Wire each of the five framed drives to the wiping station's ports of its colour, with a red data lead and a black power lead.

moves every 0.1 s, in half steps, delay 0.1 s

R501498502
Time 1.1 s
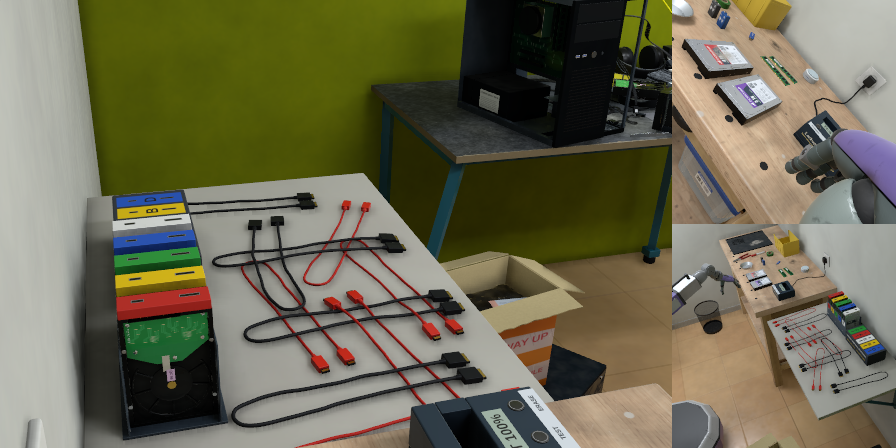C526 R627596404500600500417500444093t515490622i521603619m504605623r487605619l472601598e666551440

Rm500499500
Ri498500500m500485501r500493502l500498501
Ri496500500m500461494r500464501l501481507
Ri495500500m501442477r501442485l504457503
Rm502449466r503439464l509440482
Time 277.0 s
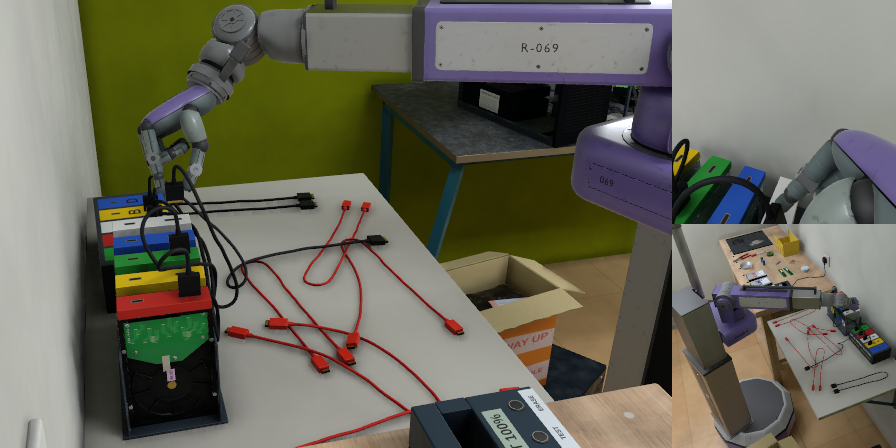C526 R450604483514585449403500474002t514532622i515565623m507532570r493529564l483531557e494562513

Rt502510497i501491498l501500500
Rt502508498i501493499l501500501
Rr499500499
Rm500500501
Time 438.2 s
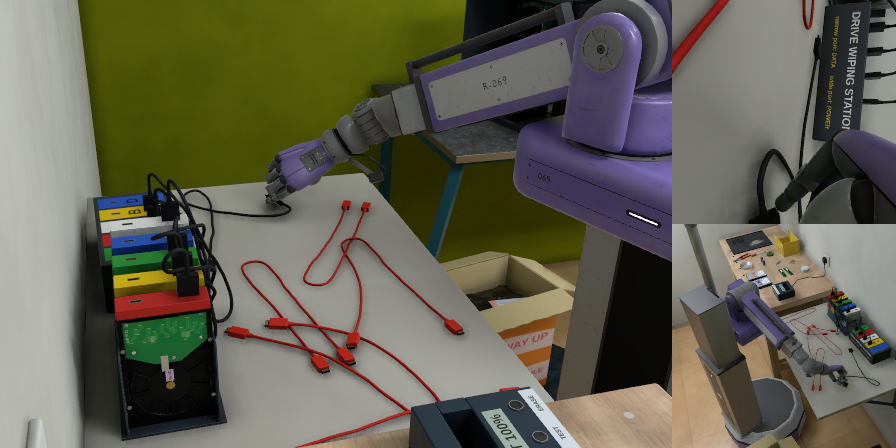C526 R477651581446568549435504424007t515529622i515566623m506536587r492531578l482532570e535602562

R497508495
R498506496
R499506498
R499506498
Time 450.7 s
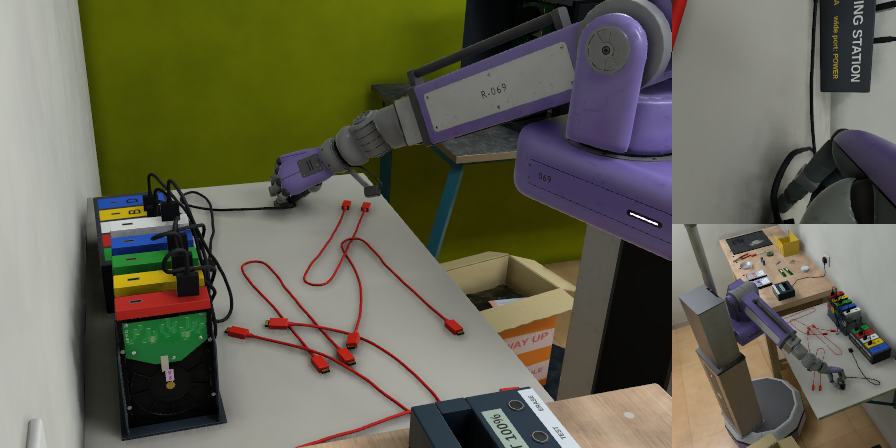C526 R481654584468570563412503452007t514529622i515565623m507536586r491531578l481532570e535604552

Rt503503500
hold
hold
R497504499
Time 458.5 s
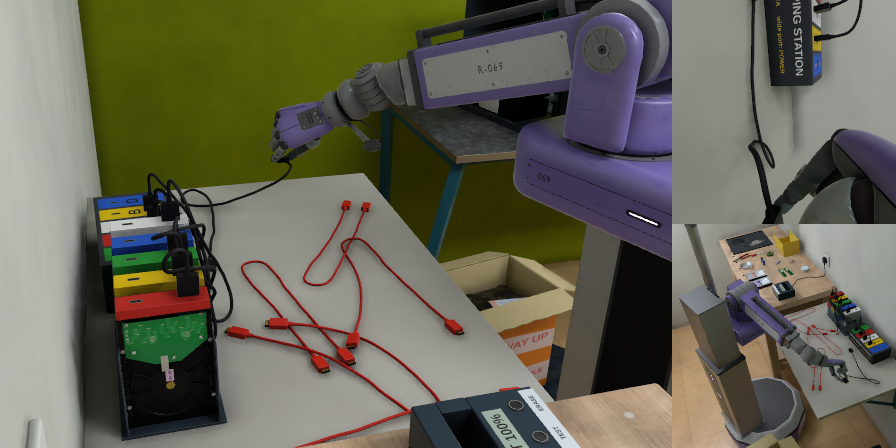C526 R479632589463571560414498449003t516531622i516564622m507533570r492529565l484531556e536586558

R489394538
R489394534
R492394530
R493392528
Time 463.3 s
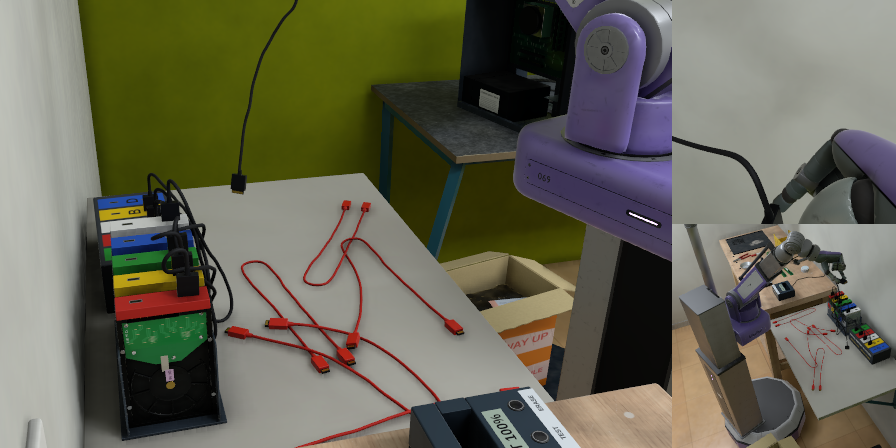C526 R483492578462571560414498449003t516531622i517564623m507533570r492529565l484531556e537472552

hold
hold
hold
hold
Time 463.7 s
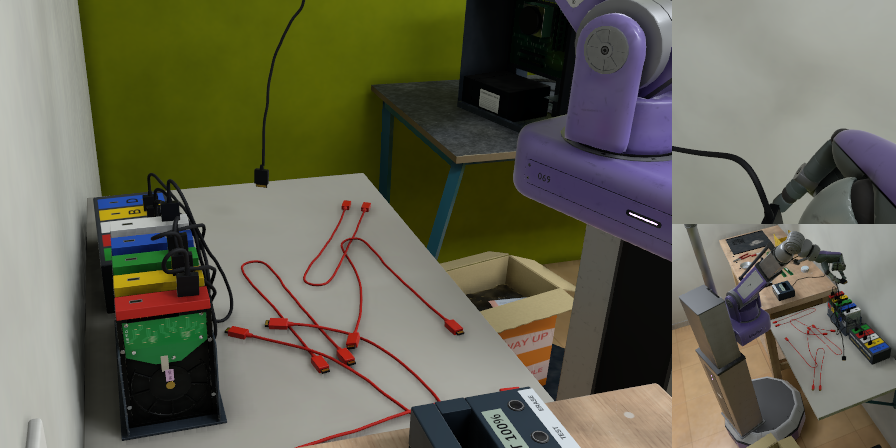C526 R483492578462571560414498449003t516531622i517564623m507533570r492529565l484531556e537472552

hold
hold
hold
hold
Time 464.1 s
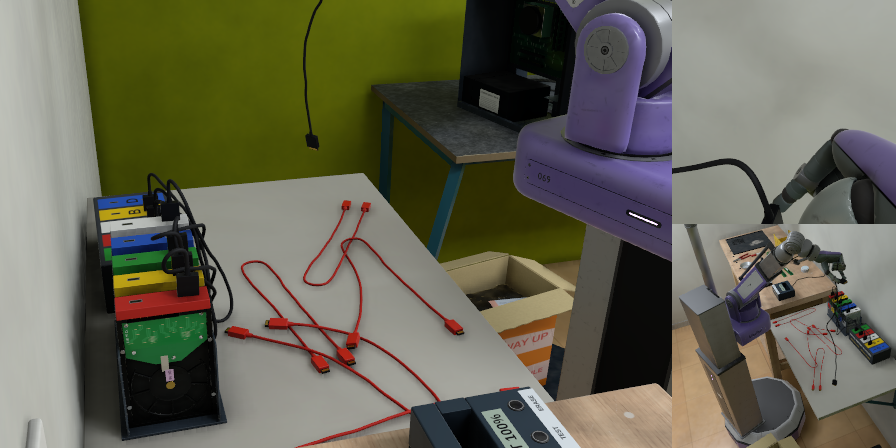C526 R483492578462571560414498449003t516531622i517564623m507533570r492529565l484531556e537472552

hold
hold
hold
hold
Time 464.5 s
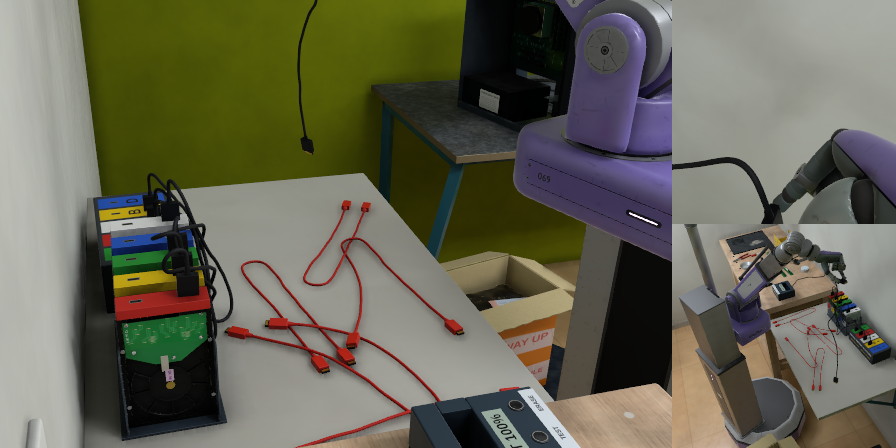C526 R483492578462571560414498449003t516531622i517564623m507533570r492529565l484531556e537472552

hold
hold
hold
hold
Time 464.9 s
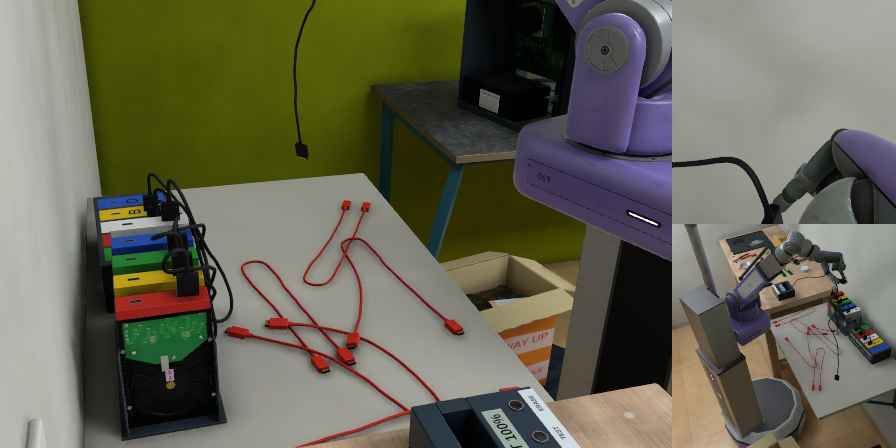C526 R483492578462571560414498449003t516531622i517564623m507533570r492529565l484531556e537472552

hold
hold
hold
hold
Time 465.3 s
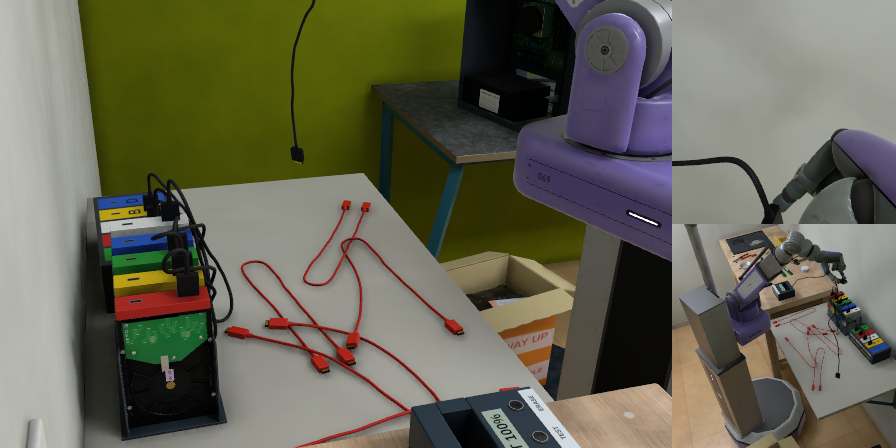C526 R483492578462571560414498449003t516531622i517564623m507533570r492529565l484531556e537472552

hold
Rt501521492i502477493
hold
hold
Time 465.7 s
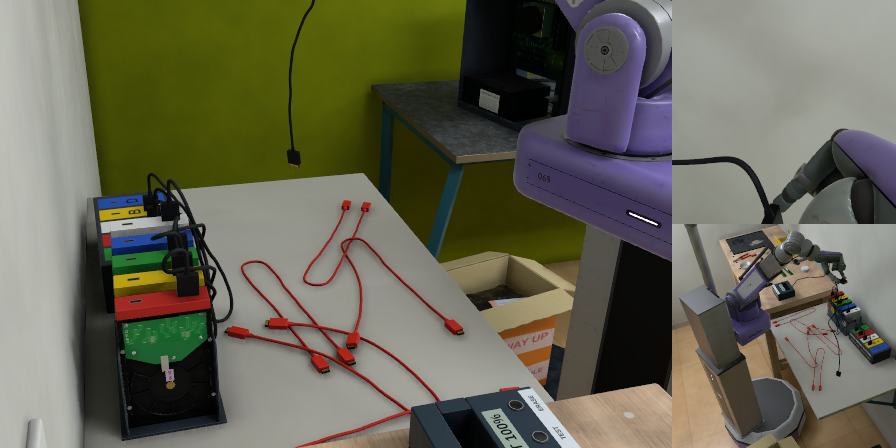C526 R483492578462571560414498449003t516531622i517564623m507533570r492529565l484531556e537472552

hold
hold
hold
hold
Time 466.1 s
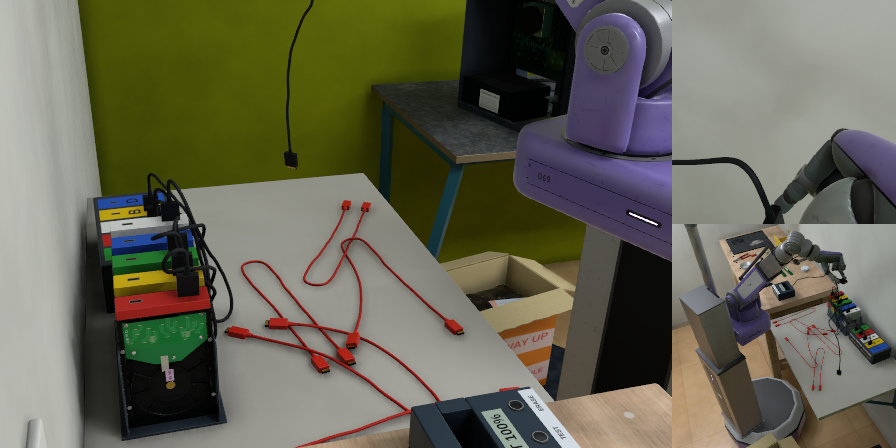C526 R483492578462571560414498449003t515531622i515564622m507533570r492529565l484531556e537472552

hold
hold
hold
hold
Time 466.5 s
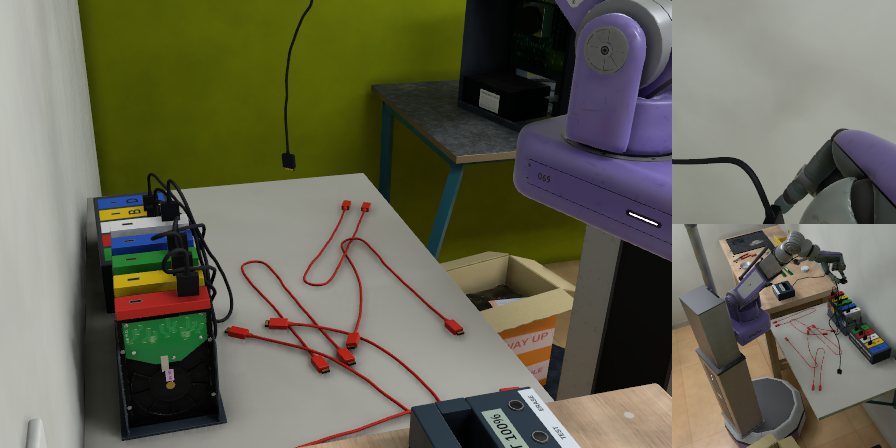C526 R483492578462571560414498449003t515531622i515564622m507533570r492529565l484531556e537472552

hold
hold
hold
hold
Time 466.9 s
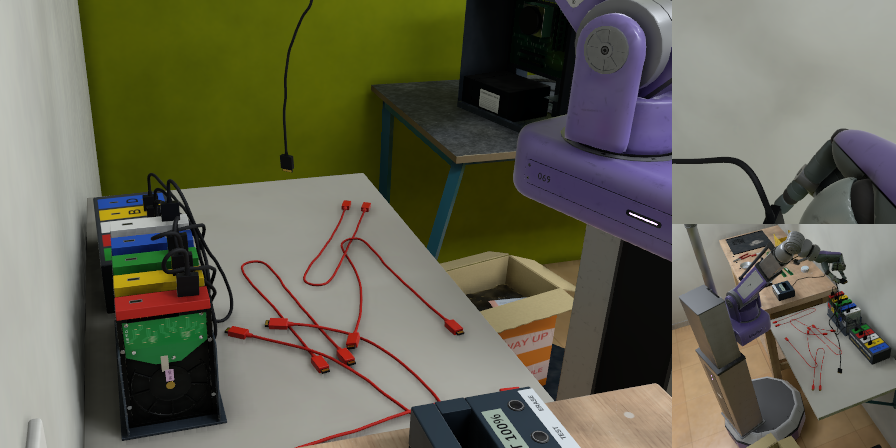C526 R483492578462571560414498449003t515531622i515564622m507533570r492529565l484531556e537472552

hold
hold
hold
hold
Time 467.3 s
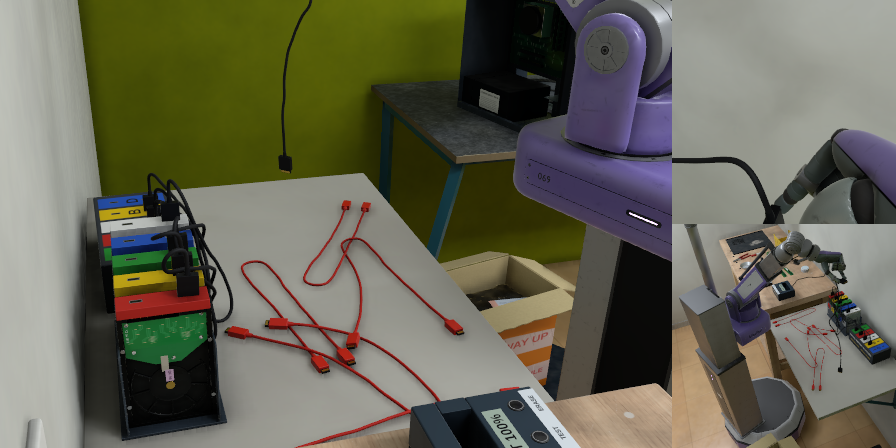C526 R483492578462571560414498449003t515531622i515564622m507533570r492529565l484531556e537472552

hold
hold
hold
hold
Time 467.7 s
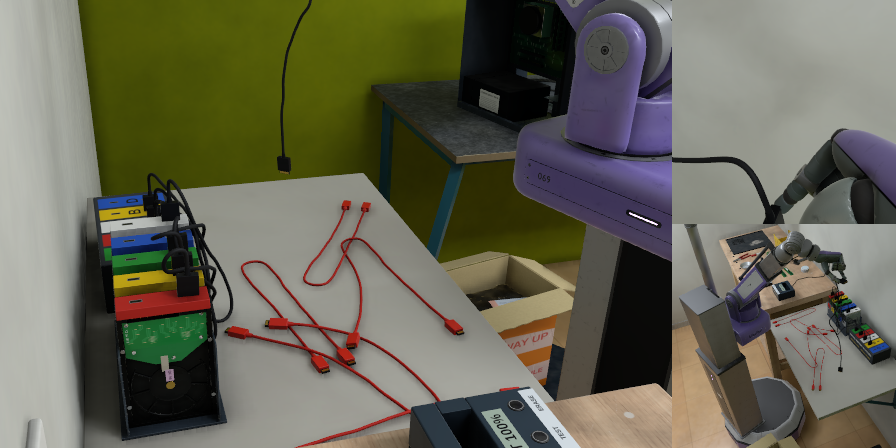C526 R483492578462571560414498449003t515531622i515564622m507533570r492529565l484531556e537472552

hold
hold
hold
hold
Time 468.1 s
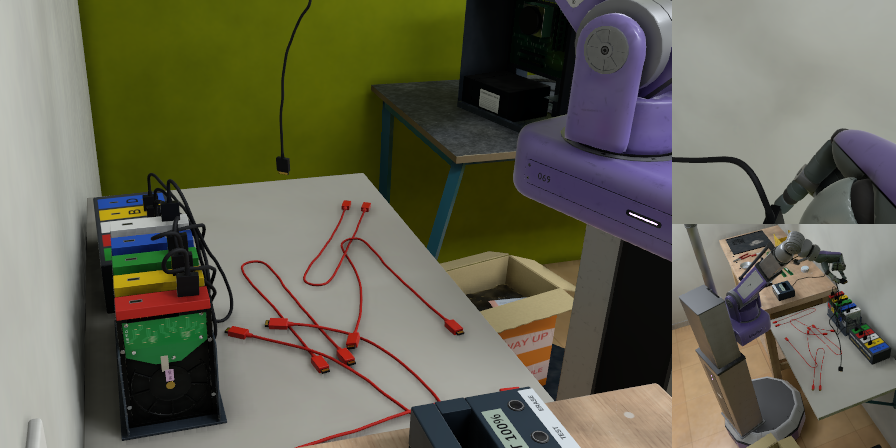C526 R483492578462571560414498449003t515531622i515564622m507533570r492529565l484531556e537472552

hold
hold
hold
hold
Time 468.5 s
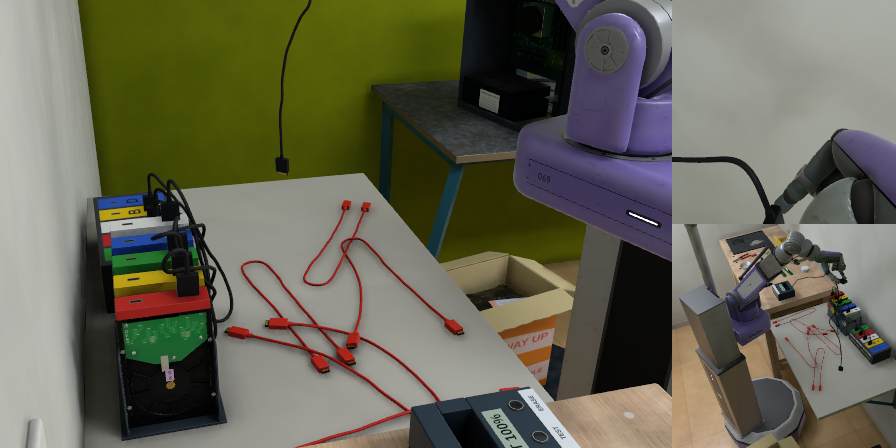C526 R483492578462571560414498449003t515531622i515564622m507533570r492529565l484531556e537472552

hold
hold
hold
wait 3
R497526495
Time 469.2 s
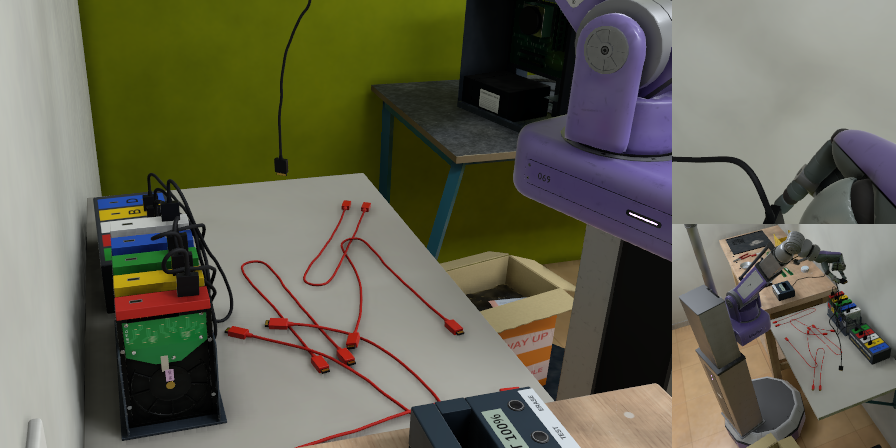C526 R483492578462571560414498449003t515531622i515564622m507533570r492529565l484531556e537472552

R493554490497500499500t501523491i504475492
R490578483t501524491i504474491
R488584475495502498500
R485586463494502496500t503523491i502474491
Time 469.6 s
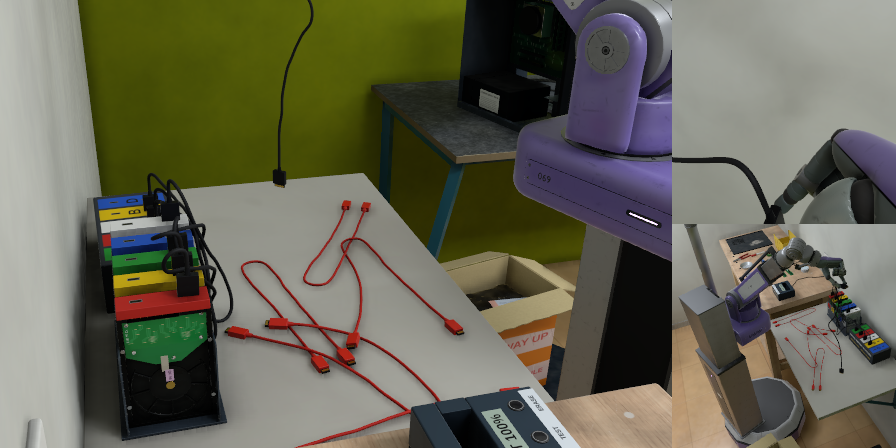C526 R482500577463571559414497449002t514531622i518564623m507533570r492529565l484531556e537479550

R480582452494500496500t509522492i492476491
R476574440492500497500t515520492i492476490
R479572432489500496500
R485566430482502491500t514524490i502474491
